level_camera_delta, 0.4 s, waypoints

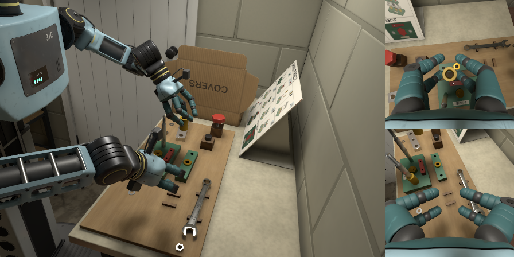R -33 451 520, 43 64 64, 83 0 -56, 30, tips 19 -23 109, 19 23 109, -19 23 109, -19 -23 109. L 13 411 733, 59 76 -26, -39 -1 -92, 18, tips 19 17 131, 19 -17 131, -19 -19 131, -19 19 131. Base. Camera 1443, 4 52 85, 100 -7 0

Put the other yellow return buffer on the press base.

R500500500500500500501t500500501i500501500m500500500r500500500 L437471540501505500501t500500500i500500500m500512496r500489496 B500500500
